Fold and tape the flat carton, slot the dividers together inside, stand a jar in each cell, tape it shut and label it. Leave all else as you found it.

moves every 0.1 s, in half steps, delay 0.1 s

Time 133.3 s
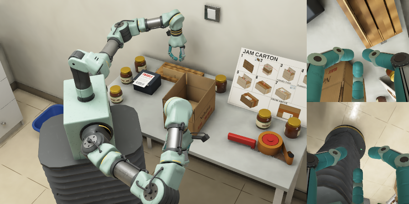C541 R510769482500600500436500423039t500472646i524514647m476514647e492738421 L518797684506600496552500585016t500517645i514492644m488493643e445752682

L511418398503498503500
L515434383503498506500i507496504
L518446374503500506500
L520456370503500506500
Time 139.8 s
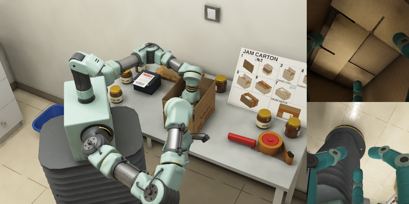C541 R510769482500600500436500423039t500472646i524514647m476514647e492739421 L528831612494600502586504551119t500567647i558466647m442466647e480771660

L498494504496552496500i501500499
L498496504496552496500
L498496504496552496500
L500496503494552494500
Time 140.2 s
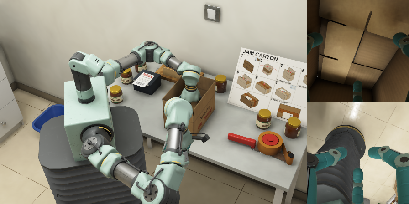C541 R510769482500600500436500423039t500472646i524514647m476514647e492739421 L528831613497600501597503525119t500568647i559466646m442466647e479770661

L498494504496550496500
L500496506496550496500
L498496507497550497500
L500498508499550499500
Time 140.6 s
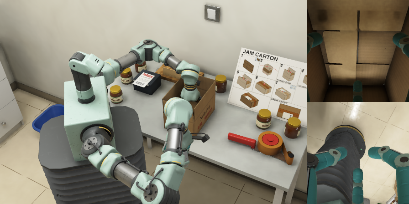C541 R510769482500600500436500423039t500472646i524514647m476514647e492739421 L528831613499600499600501498119t500568647i559466646m442466647e478768663

L500498508500548500500
L500498508500548500500
L500498508500548500500
L500496508499548499500
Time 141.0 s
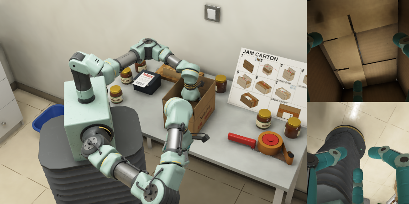C541 R510769482500600500436500423039t500472646i524514647m476514647e492739421 L529831614499600499596501471119t500568647i559466646m442466647e478766663

L500498508499548499500
L500498508499548499500
L500498508500548500500
L500498508500548500500
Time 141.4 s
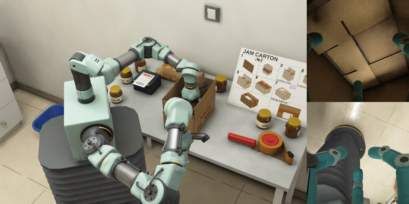C541 R510769482500600500436500423039t500472646i524514647m476514647e492739421 L529831616499600498585500448119t500568647i559466646m442466647e477765664

L500498508499548499500
L503498511499542499500
L503498514499534499500
L504498518497528500500
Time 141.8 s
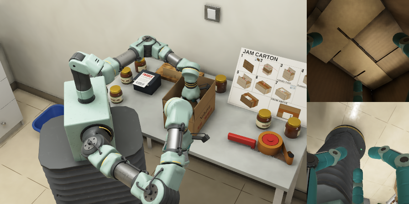C541 R510769482500600500436500423039t500472646i524514647m476514647e492739421 L529831617499600498570499428119t500568647i559466646m442466647e477763664

L507498519497524500500
L507498519497524500500
L505500517499522501500
L504500513500516500500
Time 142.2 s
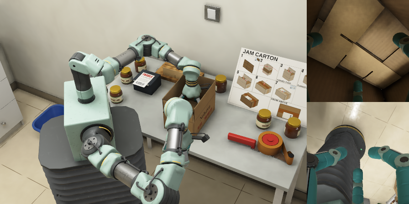C541 R510769482500600500436500423039t500472646i524514647m476514647e492739421 L530831620498600497559498420119t500568647i559466646m442466647e476763665

hold
hold
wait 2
L500508503
L500518506
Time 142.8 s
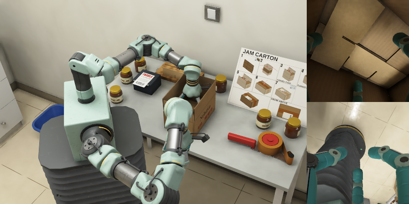C541 R510769482500600500436500423039t500472646i524514647m476514647e492739421 L531831621498600497555499416119t500568647i559466646m442466647e476762665

L500524506i500500501
L498522504
L499518501i500499501
L499516501
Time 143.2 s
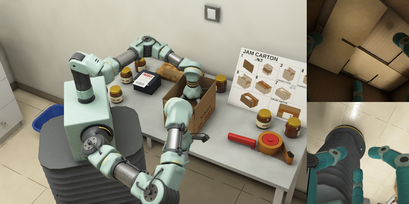C541 R510769482500600500436500423039t500472646i524514647m476514647e492739421 L531834622498600497555499416119t500568647i559466647m442466647e476764665

hold
Li501500499
Li501500499
L497500500
